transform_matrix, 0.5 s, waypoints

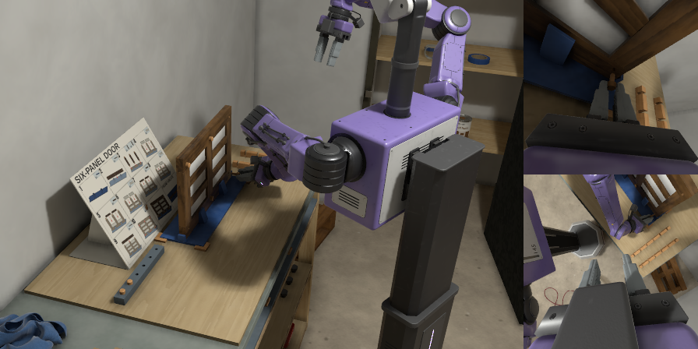R 401 -123 1345, 0 34 -94, 100 0 0, 40. L 621 6 901, 87 20 -44, 42 -75 50, 14. Base. Camera -711 1219 1924, 62 -61 -49, -69 -72 3
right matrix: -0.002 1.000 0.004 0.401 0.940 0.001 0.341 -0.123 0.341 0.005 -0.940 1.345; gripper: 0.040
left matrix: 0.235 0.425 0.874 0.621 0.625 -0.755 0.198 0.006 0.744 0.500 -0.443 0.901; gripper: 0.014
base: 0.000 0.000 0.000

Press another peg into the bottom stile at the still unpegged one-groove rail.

right matrix: -0.002 1.000 0.004 0.401 0.940 0.001 0.341 -0.122 0.341 0.005 -0.940 1.345
left matrix: 0.225 0.429 0.875 0.631 0.623 -0.754 0.209 0.012 0.749 0.498 -0.437 0.901; gripper: 0.000
